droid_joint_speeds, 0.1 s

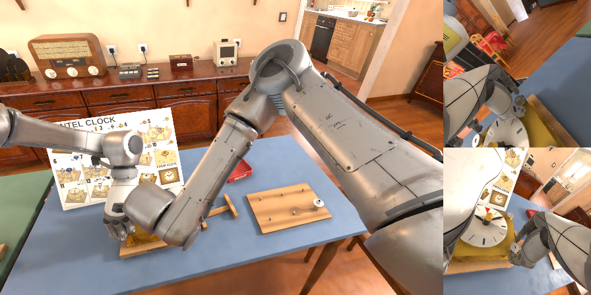R joints 100 26 -114 125 59 -86 158, 532 -13 97, 2 -1 -100, 86 -52 3, 18, tips 15 26 134, 16 75 136, 7 47 80, -11 43 71. L joints 99 33 -127 76 -39 82 20, 536 134 97, -3 1 -100, 97 -25 -3, 19, tips 15 -26 134, 17 -76 136, 7 -47 80, -11 -43 71. Torso joints 725. Base. Camera 141 -26 637, 76 -22 -61, -28 -96 0

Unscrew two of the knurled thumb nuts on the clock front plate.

[0.00, 0.01, 0.00, 0.00, -0.01, 0.01, 0.00, 0.82, 0.000, 0.000, 0.000, 0.000, 0.000, 0.000, 0.000, 0.000, 0.000, 0.000, 0.000, 0.000, 0.00, -0.01, 0.00, -0.01, 0.01, 0.01, 0.00, 0.81, 0.000, 0.000, 0.000, 0.000, 0.000, 0.000, 0.000, 0.000, 0.000, 0.000, 0.000, 0.000, 0.000, 0.000, 0.000, 0.00]
